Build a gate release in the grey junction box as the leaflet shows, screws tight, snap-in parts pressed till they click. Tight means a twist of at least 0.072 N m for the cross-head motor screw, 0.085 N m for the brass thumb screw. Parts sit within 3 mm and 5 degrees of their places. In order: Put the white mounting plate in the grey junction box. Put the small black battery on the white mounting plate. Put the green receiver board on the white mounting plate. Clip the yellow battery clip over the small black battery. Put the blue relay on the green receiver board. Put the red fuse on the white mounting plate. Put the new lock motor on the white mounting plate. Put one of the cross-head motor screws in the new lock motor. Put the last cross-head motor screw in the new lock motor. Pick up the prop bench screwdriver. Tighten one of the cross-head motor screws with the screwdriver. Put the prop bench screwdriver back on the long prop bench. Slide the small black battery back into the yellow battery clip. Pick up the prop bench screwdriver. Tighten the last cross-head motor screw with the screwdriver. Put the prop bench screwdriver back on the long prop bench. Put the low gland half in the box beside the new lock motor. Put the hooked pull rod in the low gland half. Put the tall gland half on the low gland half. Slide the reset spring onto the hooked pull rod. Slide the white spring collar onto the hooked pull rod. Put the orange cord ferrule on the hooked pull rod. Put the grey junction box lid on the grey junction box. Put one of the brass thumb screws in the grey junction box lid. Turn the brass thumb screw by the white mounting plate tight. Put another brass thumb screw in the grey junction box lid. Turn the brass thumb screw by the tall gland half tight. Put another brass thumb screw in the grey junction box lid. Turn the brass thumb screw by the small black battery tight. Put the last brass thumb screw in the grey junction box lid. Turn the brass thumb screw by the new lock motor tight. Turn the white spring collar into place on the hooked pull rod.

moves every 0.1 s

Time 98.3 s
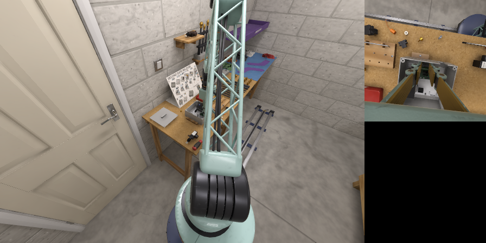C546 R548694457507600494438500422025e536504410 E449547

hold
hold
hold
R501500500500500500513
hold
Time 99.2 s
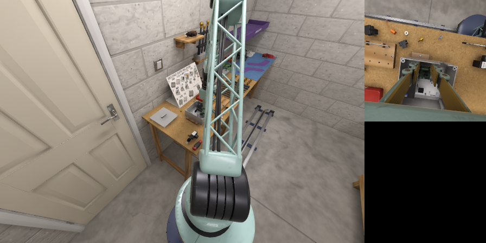C546 R548694457507600494438500422039e536504410 E449547

R500483500
R500474499500498500500
R499470500500495500500
R499476501499485501500
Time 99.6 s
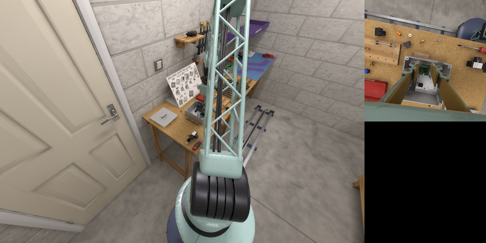C546 R548683457508600495441501419039e535496404 E449547

R498485501499476502500
R497491502499472502500
R496492502499471502500
R496495502500471502500
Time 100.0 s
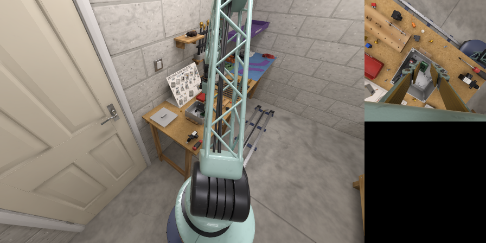C546 R547678458506600497483498401039e535492400 E449547

R496498503500471502500
R495500503500471502500
R494502503500471502461
R495505503499471502500
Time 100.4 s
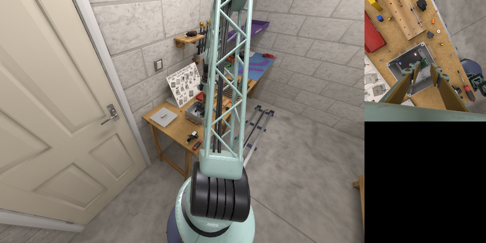C546 R544678459505600499528498404038e534492400 E449547

R496507503499471502500
R496511503500472503500
R496514501500472503500
R497518501500474502500
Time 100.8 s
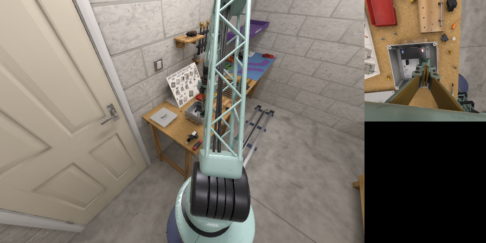C546 R543683460502600499566499425000e535495403 E449547

R498520501501478502500
R500520500501487502500
R500517500
R500511500500500500500
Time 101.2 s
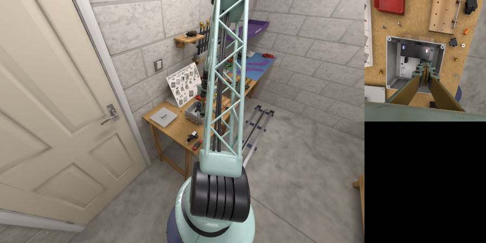C546 R543692460500600500578500437000e536501407 E449547

R500505499
R500504500
R499508500
R500510500
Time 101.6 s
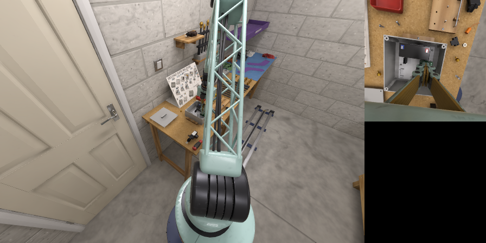C546 R542694460500600499577500437000e536503409 E449547

R500509500
R500509500
R500511500
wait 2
R500502500
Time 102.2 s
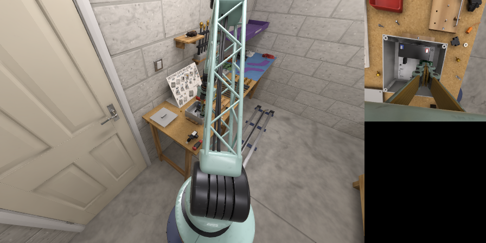C546 R542695461500600500577500437000e536504410 E449547

R500493500
R500480500
R502470503
R510473516
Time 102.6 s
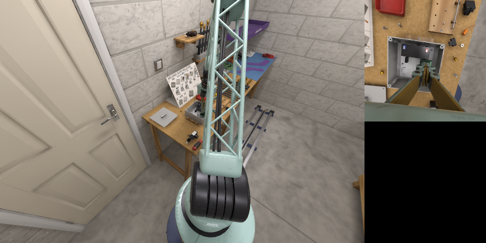C546 R543687461500600500577500437000e536499406 E449547

R520481531500501500540
R526488541499501500540
R529492545500501500540
R530496547500501500540
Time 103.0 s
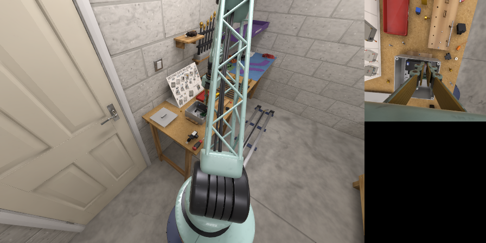C546 R551681474500600499577500436008e542502407 E449547

R530498547501501500531
R529499547
R529501547
R530503547502501499500
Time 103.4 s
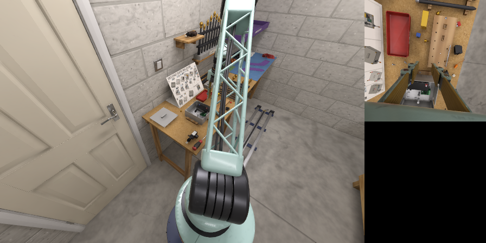C546 R564680495499600498576500435046e549514415 E449547

R530505547
R530506547
R529509547503501499500
R528512544
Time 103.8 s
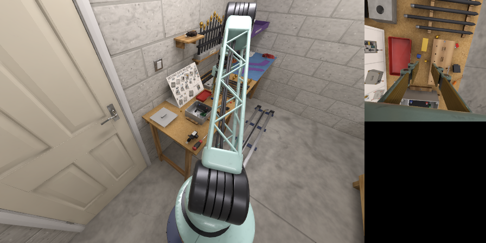C546 R577682515499600497575499434046e556533424 E449547

R526514540503501499500
R518514529
R511513518
R505507509
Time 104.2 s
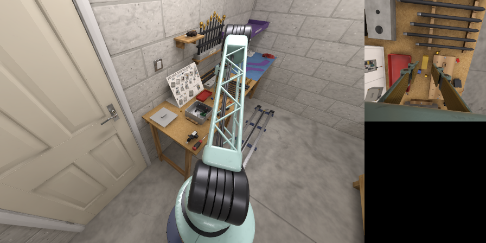C546 R586687530499600498575500433046e560550430 E449547

hold
hold
R500500500
hold
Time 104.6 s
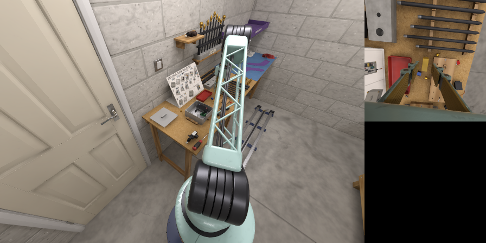C546 R587688531500600500575500433046e560550429 E449547

hold
R500505500500501500491
R500510500
R500513500
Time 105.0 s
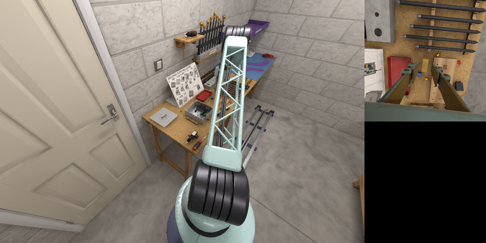C546 R587689531500600500574500433044e561551430 E449547

R500511500
R500506501
hold
hold
